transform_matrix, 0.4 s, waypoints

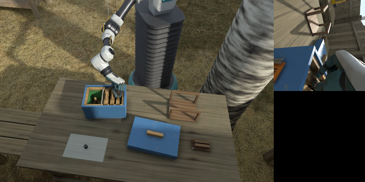R 566 -540 132, 58 -24 -78, 47 88 8, 0, tips 14 34 125, 16 55 125, 7 44 66, -10 41 59, -22 41 53. Base. Camera 1205 -684 1037, -56 23 -80, 37 93 1
matrix: -0.664 0.467 0.585 0.566 0.411 0.881 -0.237 -0.540 -0.625 0.083 -0.776 0.132; gripper: 0.000; thumb: 0.014 0.034 0.125; index: 0.016 0.055 0.125; middle: 0.007 0.044 0.066; ring: -0.010 0.041 0.059; little: -0.022 0.041 0.053
base: 0.000 0.000 0.000

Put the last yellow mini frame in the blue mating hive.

matrix: -0.664 0.466 0.584 0.567 0.410 0.881 -0.236 -0.540 -0.625 0.083 -0.777 0.133; gripper: 0.009; thumb: 0.014 0.028 0.125; index: 0.015 0.066 0.125; ring: -0.010 0.041 0.060; little: -0.022 0.041 0.054
